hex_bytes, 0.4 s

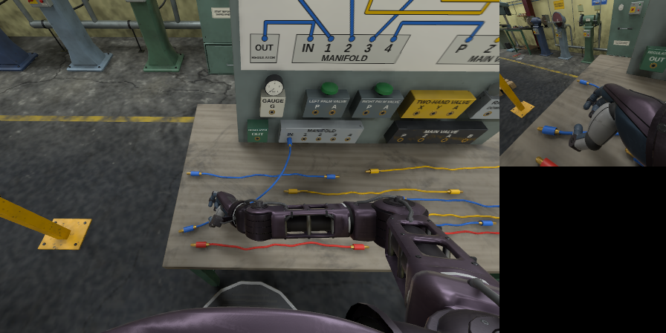R -113 578 233, -64 76 -13, -12 7 99, 18, tips 14 18 90, 14 61 91, 5 37 62, -8 34 56, -18 33 50. Base. Head 2 56. Camera 1445, 0 83 56, 100 0 0

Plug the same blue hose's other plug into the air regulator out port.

8357DB9857DB70969EC75800800800800800800800800800800800800800800800800800800800800
